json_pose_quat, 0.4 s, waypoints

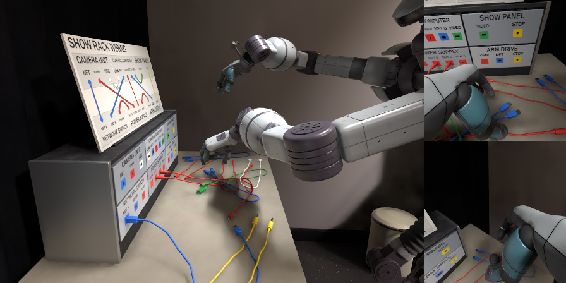R 774 -350 1141, 45 17 -88, 35 -94 0, 21, tips 24 29 134, 25 87 135, 9 54 92. L 791 -211 872, 12 -45 -89, -97 -26 0, 47, tips 21 -12 154, 22 -104 155, 9 -54 93. Base. Camera 698 960 1275, 8 -96 -26, -100 -8 -1
{"right": {"position": [0.774, -0.350, 1.141], "rotation": [0.044, -0.954, -0.173, -0.242], "gripper": 0.021, "thumb": [0.024, 0.029, 0.134], "index": [0.025, 0.087, 0.135], "middle": [0.009, 0.054, 0.092]}, "left": {"position": [0.791, -0.211, 0.872], "rotation": [0.146, 0.770, -0.592, 0.190], "gripper": 0.047, "thumb": [0.021, -0.012, 0.154], "index": [0.022, -0.104, 0.155], "middle": [0.009, -0.054, 0.093]}, "base": [0.000, 0.000, 0.000]}

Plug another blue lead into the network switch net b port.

{"right": {"position": [0.774, -0.349, 1.141], "rotation": [0.043, -0.954, -0.172, -0.242], "middle": [0.009, 0.054, 0.093]}, "left": {"position": [0.791, -0.225, 0.867], "rotation": [0.158, 0.774, -0.584, 0.187], "middle": [0.009, -0.054, 0.092]}}
